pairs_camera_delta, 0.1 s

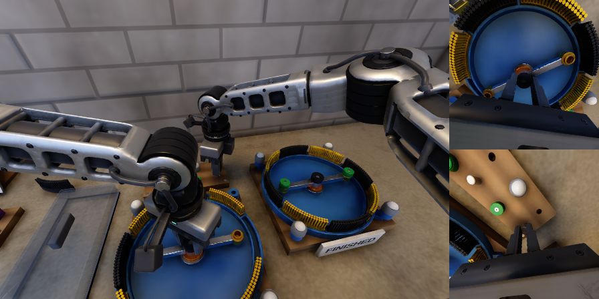R -21 58 558, 0 78 63, 30 -60 74, 11. L -65 174 360, 0 78 63, -89 -28 36, 28. Base. Camera 446, 0 -78 -63

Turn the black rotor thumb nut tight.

R: position x=+0 y=+0 z=+0 grip=-3 | L: position x=+0 y=-1 z=+1 rotation rx=+0.0 ry=+24.0 rz=+19.3 grip=-5 | base forward=+0 left=+0 turn_left=+0.0
